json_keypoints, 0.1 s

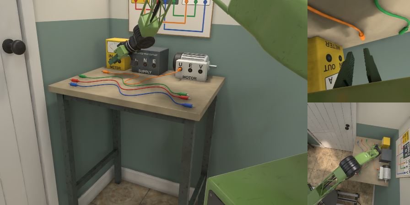R 1187 127 56, 61 50 -62, -64 77 0, 24. Base. Camera -90 436 336, 86 -37 -35, -39 -92 3
{"arm": {"points": [1113.5, 67.1, 129.4, 1200.6, 110.2, 55.6, 1172.5, 144.2, 55.6]}, "base": [0.0, 0.0, 0.000]}

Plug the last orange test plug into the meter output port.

{"arm": {"points": [1117.6, 72.2, 125.6, 1203.4, 115.7, 50.6, 1175.1, 149.5, 50.8]}}
